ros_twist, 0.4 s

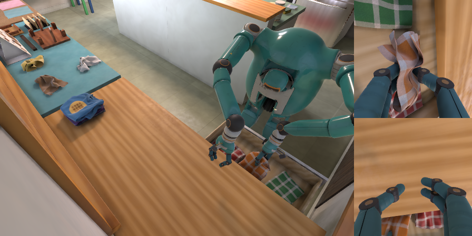R 612 -9 889, 25 -4 -97, -20 -98 -1, 29, tips 0 -24 146, 12 23 147, -12 22 147. L 422 136 777, 46 -9 -89, 83 -31 46, 0, tips 0 6 146, 12 -6 148, -12 -6 148. Base. Camera 1125 181 1761, -51 -44 -74, -65 76 0

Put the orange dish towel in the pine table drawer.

right_twist: {linear: {x: 0.000, y: 0.000, z: 0.000}, angular: {x: 0.00, y: 0.00, z: 0.00}}
right_gripper: {position: 0.030}
right_thumb: {thumb_x: 0.000, thumb_y: 0.000, thumb_z: 0.000}
right_index: {index_x: 0.000, index_y: 0.000, index_z: 0.000}
right_middle: {middle_x: 0.000, middle_y: 0.000, middle_z: 0.000}
left_twist: {linear: {x: -0.031, y: 0.004, z: -0.033}, angular: {x: 0.01, y: 0.13, z: 0.06}}
left_gripper: {position: 0.000}
left_thumb: {thumb_x: 0.000, thumb_y: 0.000, thumb_z: 0.000}
left_index: {index_x: 0.000, index_y: 0.000, index_z: 0.000}
left_middle: {middle_x: 0.000, middle_y: 0.000, middle_z: 0.000}
cmd_vel: {linear: {x: 0.000, y: 0.000}, angular: {z: 0.000}}
